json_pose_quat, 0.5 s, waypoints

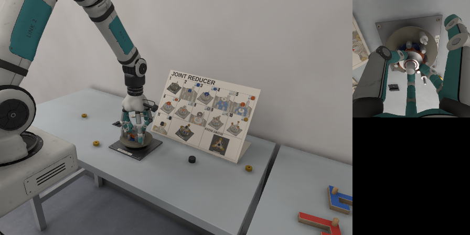R 520 -10 84, 1 0 -100, -50 87 0, 35, tips 0 -26 146, 91 -30 144, 15 20 146, -15 20 146, -91 -30 144. Base. Camera -175 -571 565, 79 43 -43, 50 -86 5
{"arm": {"position": [0.520, -0.010, 0.084], "rotation": [0.005, -0.257, 0.966, 0.001], "gripper": 0.035, "thumb": [0.000, -0.026, 0.146], "index": [0.091, -0.030, 0.144], "middle": [0.015, 0.020, 0.146], "ring": [-0.015, 0.020, 0.146], "little": [-0.091, -0.030, 0.144]}, "base": [0.000, 0.000, 0.000]}

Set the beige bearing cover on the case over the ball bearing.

{"arm": {"position": [0.525, -0.005, 0.118], "rotation": [0.017, -0.266, 0.964, -0.005], "gripper": 0.042, "thumb": [0.000, -0.030, 0.146], "index": [0.105, -0.034, 0.135], "middle": [0.018, 0.025, 0.146], "ring": [-0.018, 0.024, 0.146], "little": [-0.106, -0.035, 0.135]}}
